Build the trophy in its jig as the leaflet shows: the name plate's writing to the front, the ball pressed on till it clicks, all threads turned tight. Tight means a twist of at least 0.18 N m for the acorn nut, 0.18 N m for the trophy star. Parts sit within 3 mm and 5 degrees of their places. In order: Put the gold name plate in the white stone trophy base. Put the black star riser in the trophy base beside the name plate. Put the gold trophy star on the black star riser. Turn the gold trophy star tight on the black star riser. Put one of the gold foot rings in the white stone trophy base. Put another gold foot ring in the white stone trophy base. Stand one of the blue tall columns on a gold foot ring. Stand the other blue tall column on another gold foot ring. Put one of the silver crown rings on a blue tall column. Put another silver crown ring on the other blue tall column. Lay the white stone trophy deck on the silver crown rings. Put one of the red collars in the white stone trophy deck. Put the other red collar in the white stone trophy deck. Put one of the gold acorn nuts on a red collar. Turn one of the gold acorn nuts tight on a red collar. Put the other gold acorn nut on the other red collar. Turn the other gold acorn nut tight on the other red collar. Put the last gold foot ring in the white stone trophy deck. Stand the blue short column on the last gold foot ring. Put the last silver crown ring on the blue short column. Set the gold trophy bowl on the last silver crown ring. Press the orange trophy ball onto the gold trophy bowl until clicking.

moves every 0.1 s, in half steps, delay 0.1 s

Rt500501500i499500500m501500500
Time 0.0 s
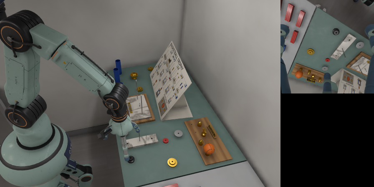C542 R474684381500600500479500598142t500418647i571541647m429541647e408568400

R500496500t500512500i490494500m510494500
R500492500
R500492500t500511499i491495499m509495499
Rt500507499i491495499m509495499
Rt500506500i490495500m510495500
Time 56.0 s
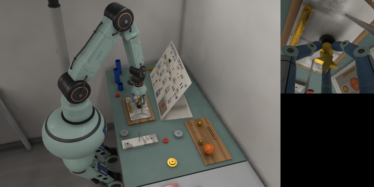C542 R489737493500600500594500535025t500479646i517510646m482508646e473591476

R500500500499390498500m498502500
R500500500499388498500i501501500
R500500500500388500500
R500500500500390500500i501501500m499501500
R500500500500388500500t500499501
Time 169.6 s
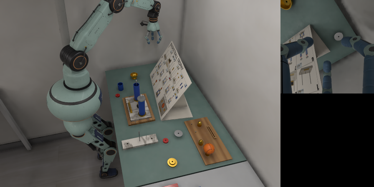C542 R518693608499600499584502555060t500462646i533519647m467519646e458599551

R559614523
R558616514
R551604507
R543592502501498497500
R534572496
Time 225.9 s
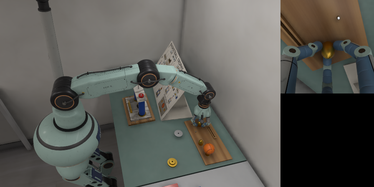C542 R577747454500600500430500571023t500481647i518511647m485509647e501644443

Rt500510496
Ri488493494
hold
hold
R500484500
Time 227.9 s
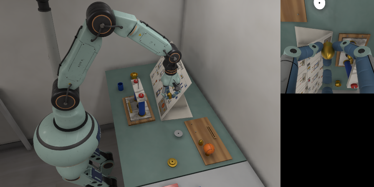C542 R527688457501600500403501526020t500483646i517510646m485508646e460578440

R406452554499468503500
R410456566499468503500
R416464576499470503500
R422472587499470503500
R428482597499470503500
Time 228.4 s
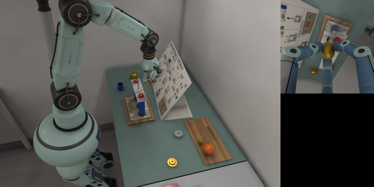C542 R503677474501600499400501497020t500483646i517510646m485508646e439568440

R435492603501472502500
R442508607501476502500
R450522604501478502500
R459542596501480502500
R468556577501484502500
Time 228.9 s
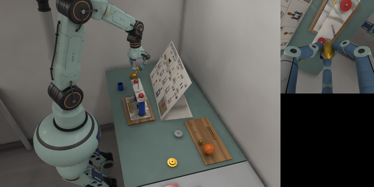C542 R487678502501600499404501473020t500483646i517510646m485508646e437568447

R482560551503490501500
R490558528503494501500
R496548515501496502500
R498532508503496501500
R499518503t500511495i487492494m512492493
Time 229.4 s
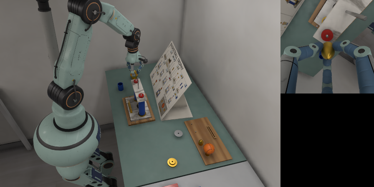C542 R483693512500600499406500466020t500483646i517510646m485508646e443574459

Rt500509496i489494495m510494495
hold
Ri489493495
hold
R502504499
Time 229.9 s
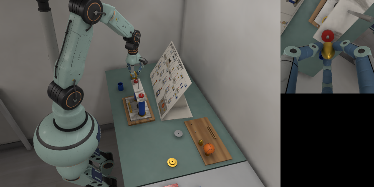C542 R483694512500600500406500465020t500483646i517510646m485509646e444574459

R503508498
R505508497
R507508495498500501500
R505510497
R505510497
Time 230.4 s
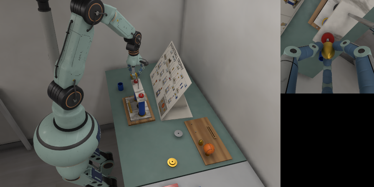C542 R484696511500600499406500465020t500483646i517510646m485509646e445575460

R503510498
R502510499
R500510500
R499510498
R499512498
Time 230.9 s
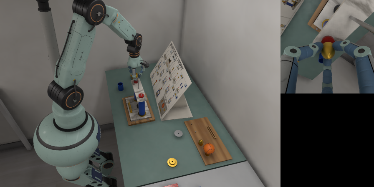C542 R485699511500600499406500465020t500483646i517510646m485509646e446576461

R500512500
R500510500
R500510500
R500510500
R500510500
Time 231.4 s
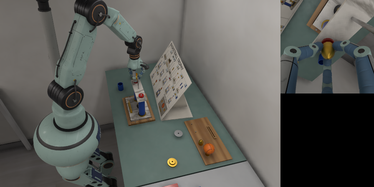C542 R485702511500600499406500465020t500483646i517510646m485509646e447578463

Rt501510495i487493493m512492493
R500498500t501512495i484492492m514490492
Rt501512495
Rt501512495m514491492
Rt501512494
hold
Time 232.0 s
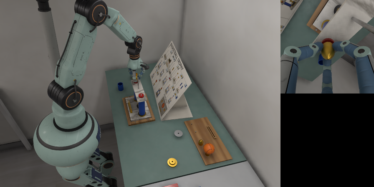C542 R485702511500600499406500465020t500483646i516510646m485508646e447578463

hold
R500500500500524500500t501508497i490494495m510493495
R499500498500552500500t501508497m509494495
R499500498500578500500t501507497i491494496
R500502500500600500500t501508497i491495496m508494496
R500500500500608500500t501509496i490495495m509494495
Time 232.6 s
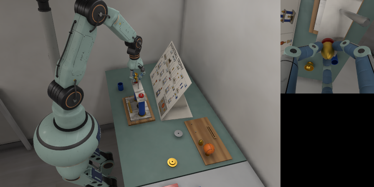C542 R485702511500600500401500510021t500482647i517510646m485508646e447578463

R500500500500610500500t501510496i488494495m510493495
R500502500500610500500t501511495i487494494m511493494
R498500501500608500500t501511495
R498500501500610500500t501510495
R498500501500612500500t501510495i488494494
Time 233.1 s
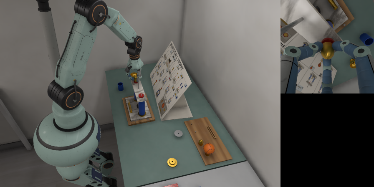C542 R485702510500600499459501591020t500482647i517510646m485508646e447578463

R498500501500610500500
R498500501502612499500
R498500501502610499500
R499500503500610500500
R499500503500610500500
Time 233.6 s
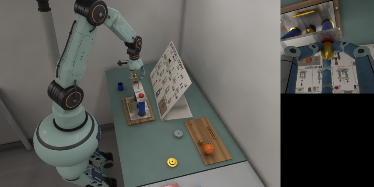C542 R485702510500600499560501580020t500482646i516510646m484508646e447578463

R499500503502608499500
R499500503502610499500
R499500503502610499500
R501500504502612499500
R502500503502610499500
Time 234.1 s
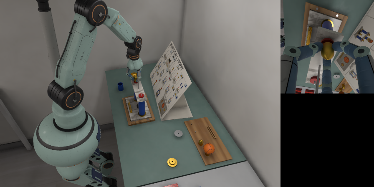C542 R485702510500600499599500489020t500482646i516510646m484508646e447578463

R502500503502612499500
R502500503500608500500
R502500503501610502500
R501500502502612499500t501510496i490493495m512493494
R501498502501612497500
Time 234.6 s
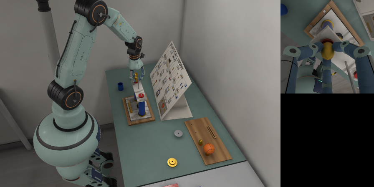C542 R485702510499600500539500408020t500483646i516510646m484508646e448578463

R501498502500608500500
R503500501500588500500
R503500501500558500500t501507497i491495496m509494495
R500500500500510500500t500502499i497498499m503498499
R502500499500460500500t500499500i501500500m499501500
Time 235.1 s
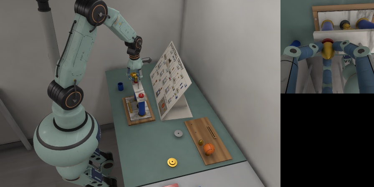C542 R485702510500600500465500406021t500483646i517510646m484509646e448578463

R502500499500418500500t500497500i503501500m497502500
R500500500500394500500t500497500i504501500
R500500500500384500500
R500500500500380500500t500498500i501500500m499501500
R500500500500382500500t500498500
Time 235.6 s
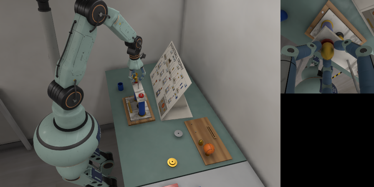C542 R485702510500600500550500413028t500479647i520512646m481510646e448578463

R500500500500384500500m499501500
R500500500500382500500
R500500500500384500500m499501500
R500500500500382500500
R500500500500382500500
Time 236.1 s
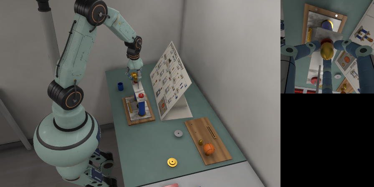C542 R485702510500600500600500506030t500477647i520511646m480511647e447578463

R500500500500382500500
R500500500500384500500
R500500500500382500500
R500500500498384501500
R500500500497384499500
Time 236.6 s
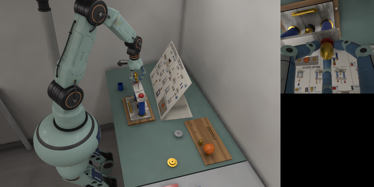C542 R485702510500600500537500593030t500477647i520511646m480512647e447577462

R501500502500382500500
R500500500500380500500
R500500500500382500500
R500500500500384500500
R500500500500384500500
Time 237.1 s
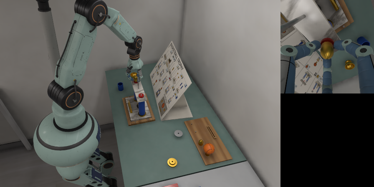C542 R485702510500600500432500573030t500477647i520511646m480512647e447578463

R500500500500384500500
R500500500500382500500
R500500500500382500500
R500500500500388500500t500505500i496498500m504498500
R500500500500408500500
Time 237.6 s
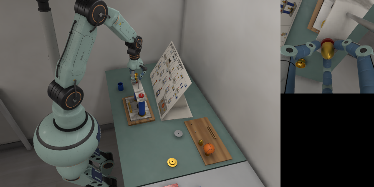C542 R485702510499600500404499472030t500477647i520511646m480512647e448578463

R500500500502432499500t500505500i496498500m504498500
R500500500502464499500t500501499i498499499m502499499
Rt500504498i494496497m506497497
Rt500506497i492494496m508496496
hold
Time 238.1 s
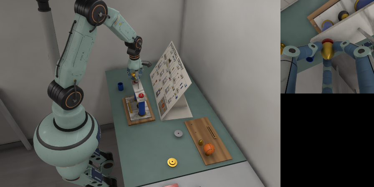C542 R485702510500600500424500435022t500482646i517510646m484509646e447578463

R500500500500504500500i492494496m507496497
R500500500500524500500
R500500500500550500500
R500498500500582500500
R500498500500608500500
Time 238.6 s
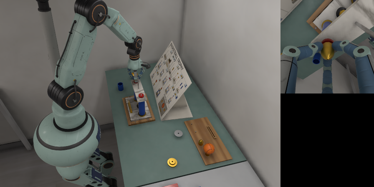C542 R485702510500600500409500458021t500482646i517509646m484510646e447578463

R500500500500616500500t500507497i490495495m507494496
R500500500500616500500t500508497i489495495m509494496
R500498500500618500500t500509496i488494494m510493495
R500498500500618500500
R498500501501618502500
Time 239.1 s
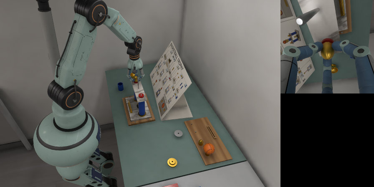C542 R485702510500600500422500562021t500482646i517509646m485509646e447578463

R498498501501618502500
R500498500500618500500
R498500501500618500500
R498498501500620500500
R500498500500620500500
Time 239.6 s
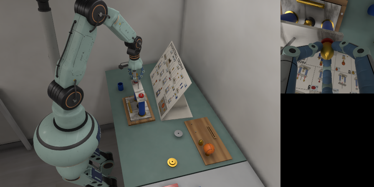C542 R485702510500600500522500598020t500482646i516509646m484508646e447578463

R500498500500618500500
R498498501503618501500
R498498501503620501500
R501498502500620500500
R501498502500616500500
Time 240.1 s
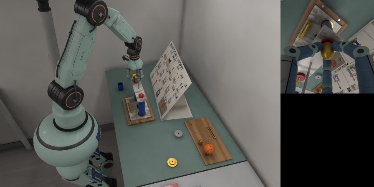C542 R485702510500600500598500522020t500482646i516509646m484509646e447577463

R500498500500616500500
R500498500500618500500
R500498500500620500500
R500498500502616499500
R500498500502616499500
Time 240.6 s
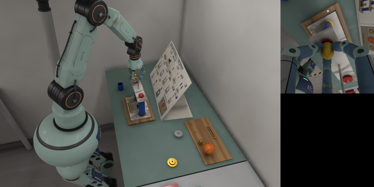C542 R485702510500600500562500422020t500482646i516509646m484509646e448578463

R500498500500618500500
R500498500500614500500
R500498500500594500500
R500498500500562500500t500507497i492496496m508495496
R500498500500512500500t500502499i497498499m503498499
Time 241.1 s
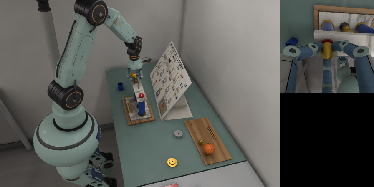C542 R485702510500600500469500405020t500482646i516509646m484509646e447578463

R500498500500460500500t500499500i501501500m499501500
R500498500499420498500t500497500i503501500m497502500
R500500500499394498500t500497500
R500500500500384500500
R500500500500382500500m499501500
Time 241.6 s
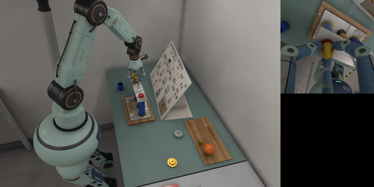C542 R485702510500600500529500404027t500479646i519510646m481510646e447577463

R500500500500382500500t500499500i501501500m499501500
R500500500498382501500t500499500
R500500500498382501500
R500500500500384500500t500499500
R500502500500382500500
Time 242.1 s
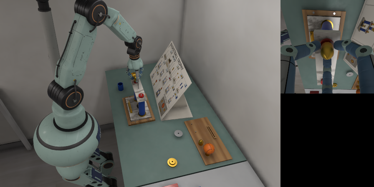C542 R485702510500600500599500484030t500477646i520511646m480511646e447578463

R500500500500380500500
R500500500500382500500
R500500500500384500500
R500500500500382500500
R500500500500384500500
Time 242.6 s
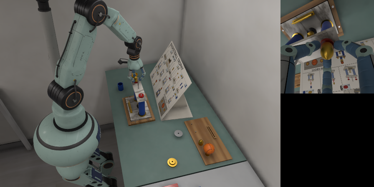C542 R485702510500600500557500582030t500477646i520511646m480511646e447577463

R500500500500382500500
R500500500499384498500
R500500500499382498500
R500500500500380500500
R500500500498380501500
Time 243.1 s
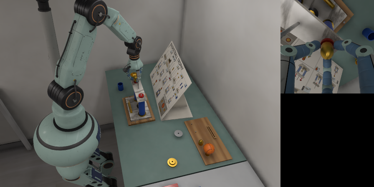C542 R485702510500600500451500587030t500477646i520511646m480511646e447577463

R500500500499382498500
R500502500500384500500
R500500500500384500500
R500500500500380500500
R500500500500388500500t500504500i497498500m504498500
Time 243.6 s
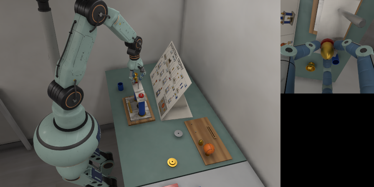C542 R485702510500600500400500493030t500477646i520511646m480511646e448578463

R500500500500408500500
R500500500500432500500t500504500i497498500
R500500500500466500500t500499500i499500500m501500500
R500500500500490500500t500503499i495497498m504497498
Rt500507497i491495495m509495495
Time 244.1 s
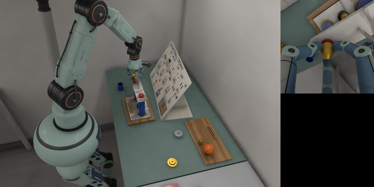C542 R485702510500600500424499435024t500480646i518510646m483510647e448578463

Rt500509496i489493494m512493494
R500500500500506500500
R500500500500526500500m510494495
R500500500500550500500
R500498500500582500500i489495495
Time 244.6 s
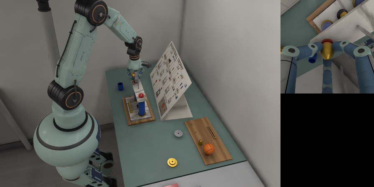C542 R485703510500600500416499446021t500482646i516509646m485509646e448578463

R500498500500606500500
R500500500500614500500
R500500500500616500500
R500498500500620500500
R500498500500620500500
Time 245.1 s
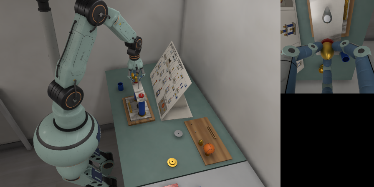C542 R485703510500600500410500543021t500481646i516509645m485509646e448578463

R500500500500616500500
R500500500500618500500
R500498500500618500500
R500498500500618500500
R500498500500616500500
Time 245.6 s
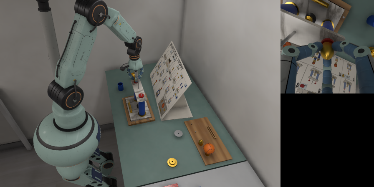C542 R485703510500600500500500600021t500481646i516509645m485509646e448578463

R500498500500618500500
R498498501501618502500
R498498501503616501500
R500498500500618500500
R500498500500620500500
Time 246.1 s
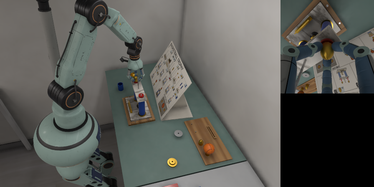C542 R485703510500600500590500543021t500481646i516509645m484509646e448578463

R500498500500616500500
R498498501500618500500
R498498501500618500500
R500498500500616500500
R500498500502616499500
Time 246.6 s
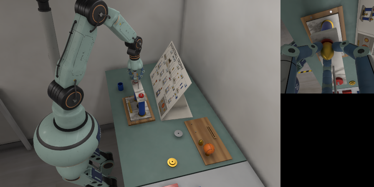C542 R485703510500600500578500437021t500482645i516510646m484509646e448578463

R500498500502616499500
R500498500500616500500
R501498502500616500500
R501498502500596500500
R500498500500562500500t500505498i493496497m508496496
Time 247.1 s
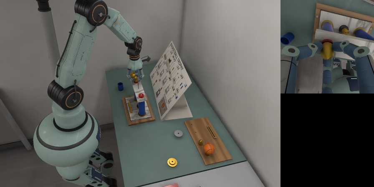C542 R485703510500600500481500402021t500482645i516510646m484509646e448578463

R500498500500510500500t500502499i497498499m503498499
R500498500500460500500t500499500i501500500m499500500
R500498500500420500500t500497500i502501500m498501500
R500500500500394500500t500498500
R500500500500384500500
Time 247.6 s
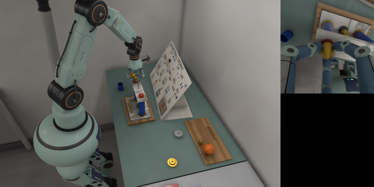C542 R485702510500600500507500400025t500479646i517511646m482509646e448578463

R500500500500382500500
R500500500500384500500i501500500m499501500
R500502500500382500500
R500502500500380500500t500499500
R500500500500382500500i501501500m499501500
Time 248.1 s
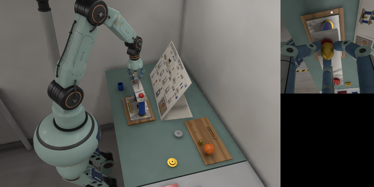C542 R485703510500600500593500463027t500479646i518511646m481511646e448578463

R500500500500382500500t500498501
R500500500500384500500i501501501
R500500500500384500500m499501501
R500500500500382500500i501500500
R500500500499384498500
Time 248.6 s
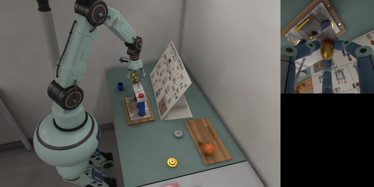C542 R485703510500600500574500567030t500477647i520512647m480512646e448578463

R500500500499380498500
R500500500500384500500
R500500500500382500500
R500500500500384500500
R500500500498382501500
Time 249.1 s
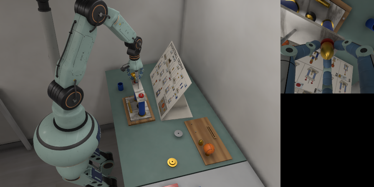C542 R485703510500600500471500596031t500477647i520512646m480512647e448578463

R500500500499384498500
R500500500499384498500
R500500500500382500500
R500500500500384500500
R500500500500382500500
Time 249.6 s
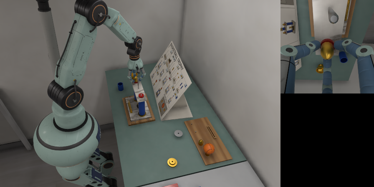C542 R485703510500600500401500516031t500477647i520512646m480512647e448578463

R500500500500386500500t500505500i497498501m505497500
R500502500500408500500
R500500500500434500500t500505500i496498500m505497500
R500500500500464500500t500501500i498499499m502498499
Rt500505497i494496496m507496496
